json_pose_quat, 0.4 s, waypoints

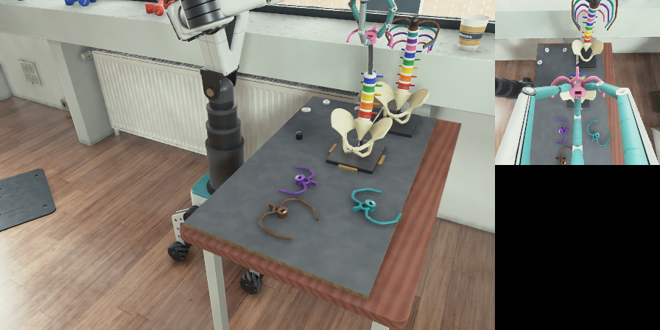R 563 -92 1145, 0 50 -86, 86 -45 -26, 26, tips 0 -20 199, 18 11 200, -15 9 199. Base. Camera 816 -1170 1451, -43 71 -55, 87 50 -4
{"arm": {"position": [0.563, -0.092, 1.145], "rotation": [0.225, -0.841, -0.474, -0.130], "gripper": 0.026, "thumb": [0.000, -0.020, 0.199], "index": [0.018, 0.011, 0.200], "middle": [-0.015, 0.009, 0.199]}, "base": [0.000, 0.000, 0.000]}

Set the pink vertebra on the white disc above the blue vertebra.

{"arm": {"position": [0.564, -0.062, 1.095], "rotation": [0.177, -0.854, -0.479, -0.101], "gripper": 0.012, "thumb": [0.000, -0.012, 0.197], "index": [0.005, 0.003, 0.196], "middle": [-0.005, 0.003, 0.196]}}
